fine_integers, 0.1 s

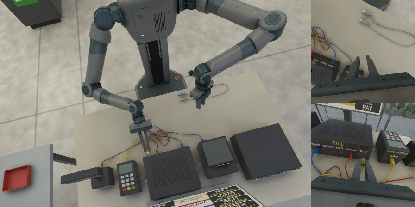R 714 -206 904, 82 0 -57, 0 -100 1, 14. L 568 156 1008, 20 0 -98, -51 85 -11, 26. Base. Camera 952 -88 2010, -42 0 -91, 22 97 -10
71433,-20644,90395,27789,22,14539,1402,56823,15642,100758,-8013,28360,-853,2596,0,0,0

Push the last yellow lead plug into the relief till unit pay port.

72220,-19979,90019,27806,32,14543,0,56813,15643,100768,-8011,28359,-856,2596,22,2,1
